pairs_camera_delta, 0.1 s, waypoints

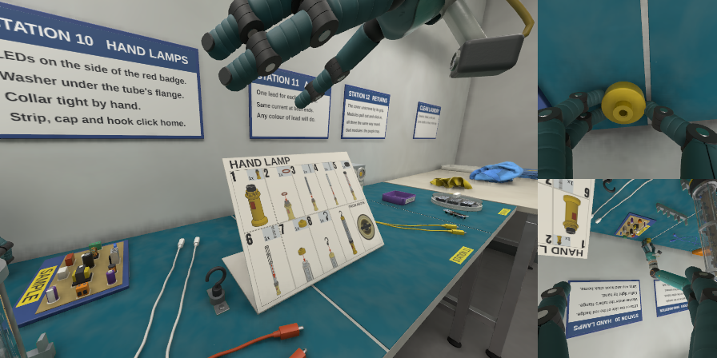R 13 -90 181, -77 41 48, -45 18 -87, 126, tips 0 -76 145, 12 74 147, -12 74 147. L -601 191 389, -5 94 34, -93 8 -36, 40, tips 0 26 145, 12 -33 146, -12 -30 147. Base. Camera 284, 0 -98 -20

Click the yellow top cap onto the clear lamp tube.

R: position x=-1 y=+0 z=+0 rotation rx=-0.1 ry=-0.5 rz=-0.5 thumb thumb_x=+0 thumb_y=+1 thumb_z=+1 index index_x=+0 index_y=-1 index_z=+0 middle middle_x=+0 middle_y=+0 middle_z=+0 | L: position x=-1 y=+1 z=-1 rotation rx=+0.0 ry=+0.1 rz=+0.5 grip=-14 thumb thumb_x=+0 thumb_y=-24 thumb_z=-9 index index_x=+0 index_y=+17 index_z=-3 middle middle_x=+0 middle_y=+26 middle_z=-8
